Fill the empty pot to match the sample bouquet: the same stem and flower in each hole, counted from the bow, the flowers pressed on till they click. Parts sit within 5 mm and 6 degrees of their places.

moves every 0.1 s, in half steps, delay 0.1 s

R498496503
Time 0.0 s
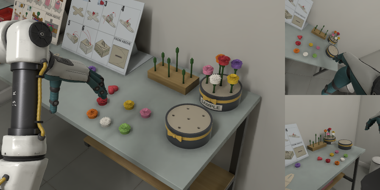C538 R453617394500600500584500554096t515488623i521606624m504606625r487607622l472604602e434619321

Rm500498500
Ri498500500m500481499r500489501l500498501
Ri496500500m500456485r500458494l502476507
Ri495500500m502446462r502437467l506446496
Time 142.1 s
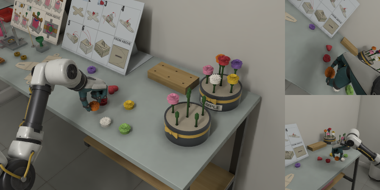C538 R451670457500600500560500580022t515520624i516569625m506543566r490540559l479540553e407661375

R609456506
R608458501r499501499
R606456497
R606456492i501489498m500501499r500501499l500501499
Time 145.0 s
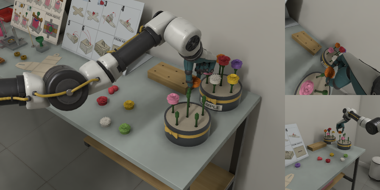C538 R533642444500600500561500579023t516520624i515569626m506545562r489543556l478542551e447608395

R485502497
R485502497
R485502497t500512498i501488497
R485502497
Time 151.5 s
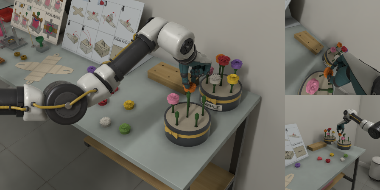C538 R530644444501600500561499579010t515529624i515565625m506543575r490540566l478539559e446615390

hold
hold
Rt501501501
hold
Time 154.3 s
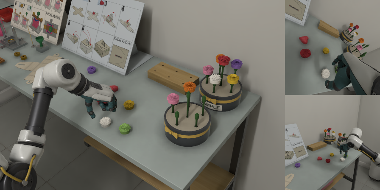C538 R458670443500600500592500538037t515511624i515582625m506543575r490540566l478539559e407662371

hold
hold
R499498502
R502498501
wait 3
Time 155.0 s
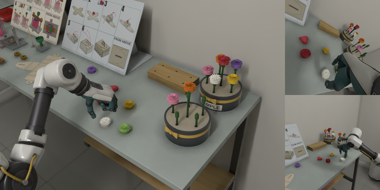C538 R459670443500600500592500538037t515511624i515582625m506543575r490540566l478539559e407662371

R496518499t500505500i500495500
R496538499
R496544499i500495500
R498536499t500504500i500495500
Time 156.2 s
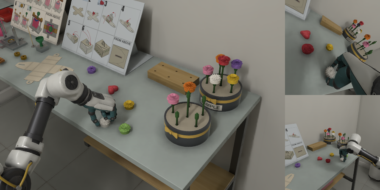C538 R459680444500600500592500538023t515520625i515571625m506543573r490540566l479539559e403663368

Rt501512498i501489498m500500497r500500497
R498482499m500500497r500500497l500500498
R498458499m500500497r500500497l500500498
R515438493501502498500
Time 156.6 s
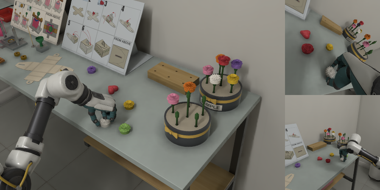C538 R459679443499600500592501538022t515520624i515571625m507543569r490540562l479540556e403663368

R542432483500508497500m500500497r500500497l500501498
R570434474500512500500
R584442469500514500500m500500497r500501497l500501498
R589450465500514500500
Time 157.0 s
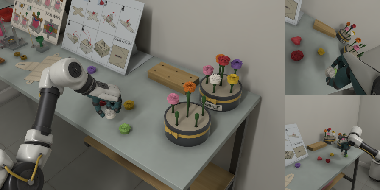C538 R466667441500600500594500534022t515521624i515571625m507543566r490540558l479541553e416657366

R590452463500514500500
R589450465500516500500t500511498m500501499r499501499l500501499
R590450466500516500500
R590452466500516500500
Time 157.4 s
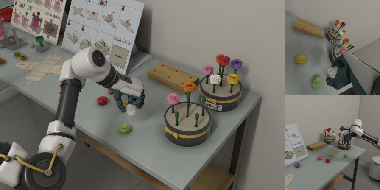C538 R485658434500600500597500524022t515521624i515571625m507544564r490541557l478542552e434641358

R592452465500516497500m500501499r500502499
R590452463500516497500
R589452465501514498500
R585460467501512498500
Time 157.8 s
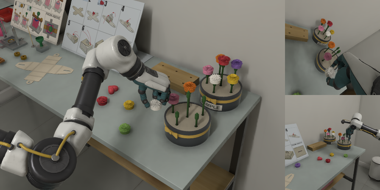C538 R504649427500600500599500513022t514521624i515571625m507545563r490543556l478542551e443629356

R575476470500510500500
R555498478498508499500
R525520489
R504526498500502497500
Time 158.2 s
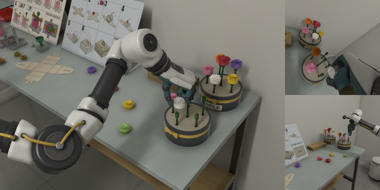C538 R520644421499600500600501506022t514521624i515571625m507545563r490543555l478542551e445625362

R496514499
R496502499
hold
hold
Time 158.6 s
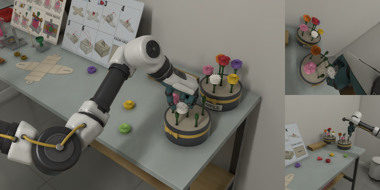C538 R521648421500600500600500505022t514521624i515571625m507545563r490543555l478542551e445626362

hold
R494498501
R489500505
R488500506
R488500506
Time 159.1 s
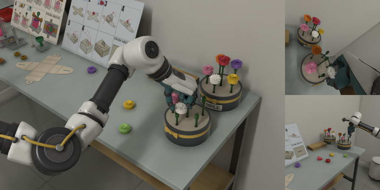C538 R520649421500600500600500505022t514521624i515571625m507545563r490543555l478542551e444627362

R488500506
R487502505
R489502505
R490502503
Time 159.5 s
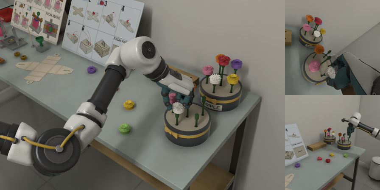C538 R518650423500600500600500505023t514521624i515571625m507545563r490543555l478542551e443628363

R493500503
R494502501
R497502500
R498502499
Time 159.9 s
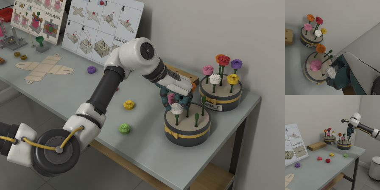C538 R518651423500600500600500505023t514521624i515571625m507545563r490543555l478542551e443629363

R497500498
R497502498
R496504499
R497506500
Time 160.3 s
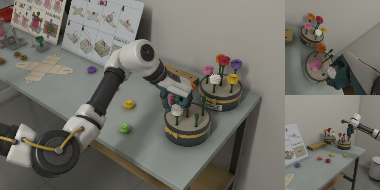C538 R518652423500600500600500505023t514521624i515571625m507545563r490543555l478542551e443630363

R498506499
R498496499
hold
hold
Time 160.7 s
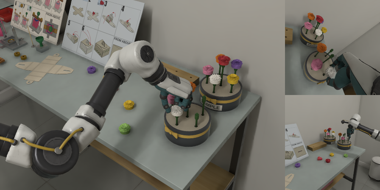C538 R517653423500600500600500505023t514521624i515571625m507545563r490543555l478542551e442630363

hold
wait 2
Rt502510499
R497494498t501505499i501495499
R497490498t500499500i500501500
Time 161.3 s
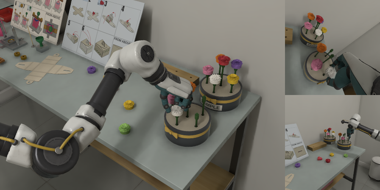C538 R518653423500600500600500505023t514520624i515571625m507545563r490543555l478542551e442630363

R497484500t500498500i500503500
R497474500t500497500i500503500
R496468499
R497474498t500499500i500502500m500499503r500499502l500499501
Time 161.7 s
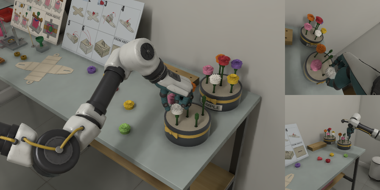C538 R518651423500600500600500505026t515518624i515574625m507545563r490543555l478542551e443629363

Ri500502500m500499507r500496504l501498505
Rm500498507r500499505l500499503
Rm500500506r500499503l501498505
Rm500500505r500501504
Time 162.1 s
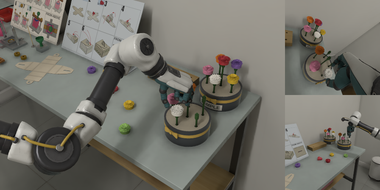C538 R517648423500600500600500505028t514517624i515576625m507543569r490541559l478541554e444628363

Rt500512500i500489500r500499506l501499504
Rt501509499i501491499r500499504
Rt500503500i500496500m500500501r500499503
Rt500502500i500496500r500500501l500500501
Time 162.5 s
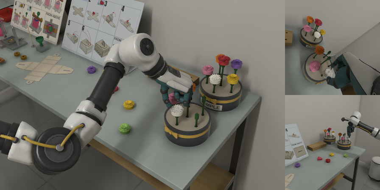C538 R518648423500600500600500505016t515525624i515569625m507543573r490540565l479539559e444628363

hold
Rt500503500
Rt501504499i501495499
Rt502517495i503483494m500500498r500500497l500500498
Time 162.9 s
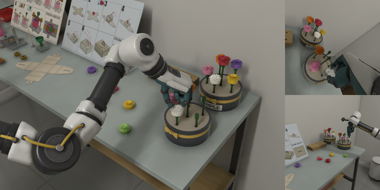C538 R518648423500600500600500505012t515527624i515565625m507543574r490540566l479539560e444628363

Rt500504499i500496499m499500500r500500499l500500499
Rt501509498i501492498m500500498r500501498l500500498
Rt499492503i498511503m500500501r500500502l500500501
hold
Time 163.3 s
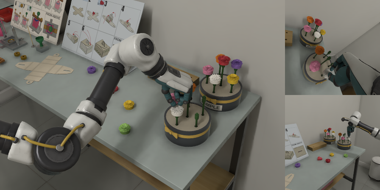C538 R518648423500600500600500505000t516537622i517555623m506543573r490540564l478539558e444628363

R497498498
Ri499503501
R497498500
R497498500
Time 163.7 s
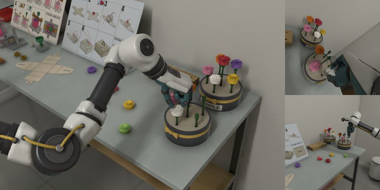C538 R517648423500600500600500505010t515529624i515565625m506543574r490540566l478539559e444628363

R497500500
R497500498
R497502498
R497504498
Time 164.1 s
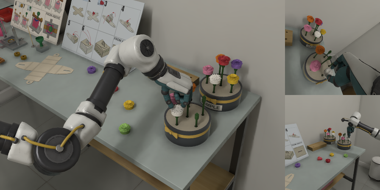C538 R517649423500600500600500505010t515529624i515565626m506543574r490540566l478539559e443629363

R498506499
R497506500
R497508500
R496510499
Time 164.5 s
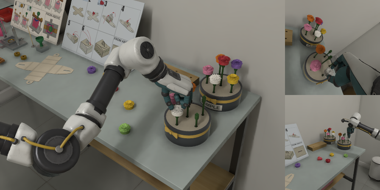C538 R518650423501600500600499505010t515529624i515565626m506543574r490540566l478539559e443629363

R498496499500500500500
R498494499
hold
hold
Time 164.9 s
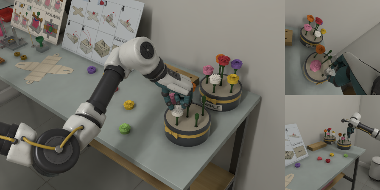C538 R518650423501600500600499505011t515529624i515565626m506543574r490540566l478539559e443629363

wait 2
R496492499
R496472499t500486500i500512500
R492452501t500480500i500517500
R464460513500500500500t500485500
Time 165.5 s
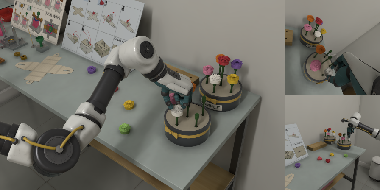C538 R517649423500600500600500505015t515526625i515568626m506543574r490540566l478539559e443629363

R432486530
R413516543t500499500
R412532550
R416542556
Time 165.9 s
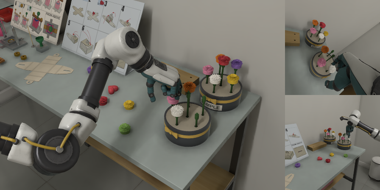C538 R507645428501600500600499505037t515511625i515582626m506543574r490540566l478539559e441632366

R421542562
R427542571
R437542578
R445542584
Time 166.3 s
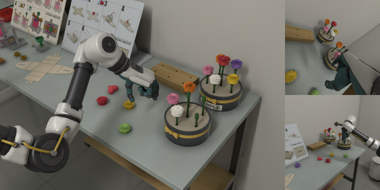C538 R491654441501600500600499505037t515511625i515582626m506543574r490540566l478539559e428646380

R452540584
R460536580
R469534571
R480532549
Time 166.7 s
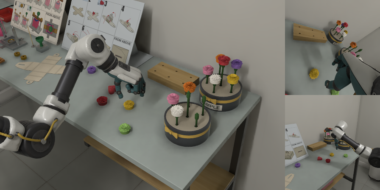C538 R481663458500600499600500505037t515511625i515582626m506543574r490540566l478539559e414650398

R487530528
R494516508
R496504502
hold
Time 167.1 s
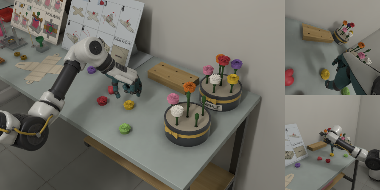C538 R478670465500600500600500505037t515511625i515582626m506543574r490540566l478539559e409650403

hold
R498518499t500505500i500495500
R497540498
R497546498t500505500i500495500
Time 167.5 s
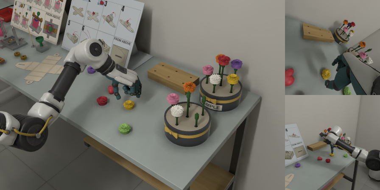C538 R478672465500600500600500505033t515513625i515579626m506543574r490540566l478539559e409651403

R498534499t500504500i500494500
R498520499t500504500
R498508499t500504500i500494500
Rt500505500i500494500
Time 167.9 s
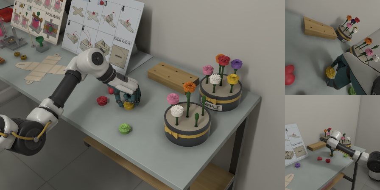C538 R478679465500600500600500505025t515518625i515573626m506543574r490540566l478539559e407653401

R497498498t500500499i500498500
Rt501505499i501495499r500500499
Rt501509499i501491498m500500497r500500497l501500498
R497496500t501512498i501488497
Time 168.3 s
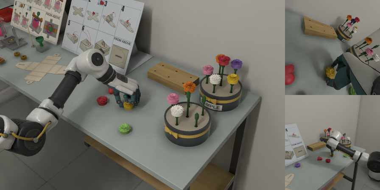C538 R478680465500600500600500505023t515519624i515571626m506543574r490540566l478539559e407653401

Rm500500497r500500497l501501497
Rt501513498i502488498m500500497r500500497
R498482499m500500497r500500497l501500498
R498456499m500500497r500500497l500500498
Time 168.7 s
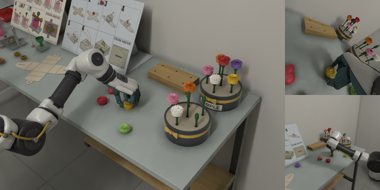C538 R478680465500600500600500505022t515520624i515570626m506543569r490540562l479540556e407653401

R500424497502498501500
R502400494502492501500t501512498i501487497m500500497r500500497l500500498
R511398474500486500500
R527412448500480500500m500500497r500501498l500501498
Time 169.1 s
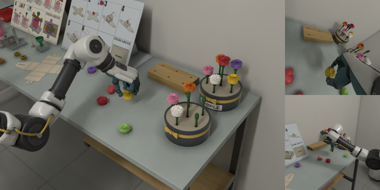C538 R479665464500600501600500508021t515521624i516570626m507543566r491540559l479540554e410650403

R545434427500478500500
R558446416500476500500
R565452416500476500500i501488497m500501499r499501499l500501499
R569452421500474500500
